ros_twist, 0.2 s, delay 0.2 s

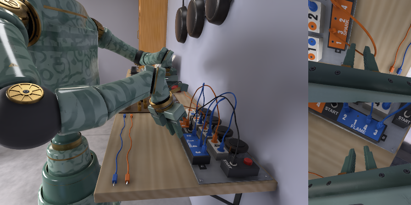R 488 -125 926, 36 28 -89, 76 -65 10, 21. L 444 145 941, 8 -25 -96, -98 -22 -3, 20. Base. Camera 462 -630 1214, -9 93 -34, 99 11 3

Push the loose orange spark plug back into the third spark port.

right_twist: {linear: {x: -0.077, y: -0.099, z: -0.004}, angular: {x: -0.63, y: 0.23, z: 0.33}}
right_gripper: {position: 0.021}
left_twist: {linear: {x: -0.003, y: -0.003, z: -0.038}, angular: {x: 0.33, y: -0.16, z: 0.00}}
left_gripper: {position: 0.021}
cmd_vel: {linear: {x: 0.004, y: 0.003}, angular: {z: -0.02}}
